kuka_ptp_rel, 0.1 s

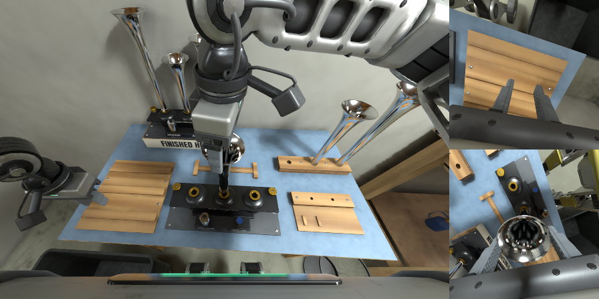R joints 99 15 -79 115 -77 98 -153, 299 3 290, 0 0 -100, -97 25 0, 79. L joints 95 96 -118 132 -106 73 -141, 263 364 98, 0 0 -100, -2 100 0, 36. Torso joints 459. Base. Head 0 52. Camera 116 0 518, 62 0 -78, 0 -100 0

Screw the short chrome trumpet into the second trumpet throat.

R: PTP_REL {A1 -0.22, A2 0.03, A3 -0.18, A4 0.18, A5 -0.28, A6 -0.17, A7 0.09}
R: GRIP(73.5)
L: PTP_REL {A1 0.01, A2 -0.02, A3 0.01, A4 0.03, A5 -0.01, A6 0.03, A7 0.05}
